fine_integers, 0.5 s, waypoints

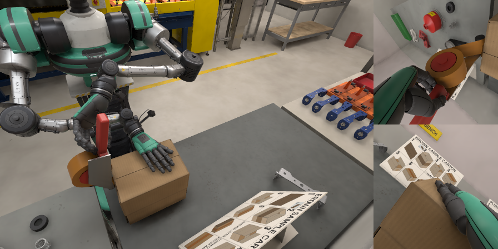R 471 86 130, 46 11 -88, 86 20 47, 29, tips 56 104 74, 27 143 98, 4 153 103, -17 144 99, -40 122 87. L 499 -81 365, 95 6 -32, 7 93 37, 15, tips 24 -40 123, 20 -74 126, 5 -65 124, -12 -63 122, -28 -66 110. Base. Camera 895 -70 796, -60 39 -70, 49 87 7
47054,8648,13010,17280,21846,5492,2912,5594,10380,7449,2676,14294,9756,435,15290,10279,-1743,14410,9879,-3986,12188,8667,49875,-8081,36459,3199,18771,3146,1503,2383,-3968,12341,1955,-7439,12553,512,-6503,12447,-1194,-6274,12161,-2799,-6642,10959,0,0,0

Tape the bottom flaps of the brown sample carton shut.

47149,8311,11605,17400,21936,5092,2786,5791,10201,7538,2581,14215,9840,350,14963,10673,-1743,14303,9889,-3976,12436,8221,50224,-8277,37659,788,18958,-67,24,852,-6378,11092,2184,-5310,12039,469,-5812,12183,-1196,-6220,12118,-2785,-6717,10956,-8,53,7
